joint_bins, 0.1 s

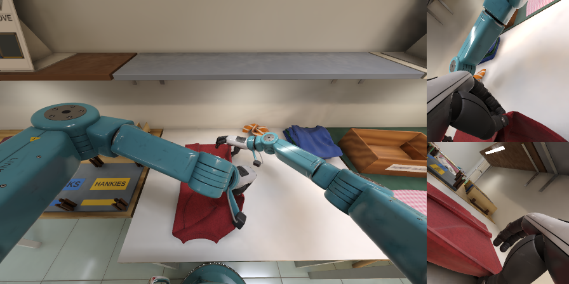R joints 60 23 -66 55 128 -36 -82, 614 -50 812, 21 45 -87, 36 79 50, 55, tips 15 12 124, 21 82 125, 4 82 126. L joints 94 12 -101 121 45 -67 70, 357 -83 914, 1 0 -100, -64 77 0, 0, tips 15 -43 122, 16 -57 125, 4 -54 123. Torso joints 282. Base. Head 0 46. Camera 159 0 1339, 70 0 -72, 0 -100 0

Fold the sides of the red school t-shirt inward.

130 123 131 118 128 123 121 148 128 128 128 128 128 128 128 128 128 128 128 128 128 128 128 128 0 128 128 128 128 128 128 128 128 128 128 128 128 128 128 128
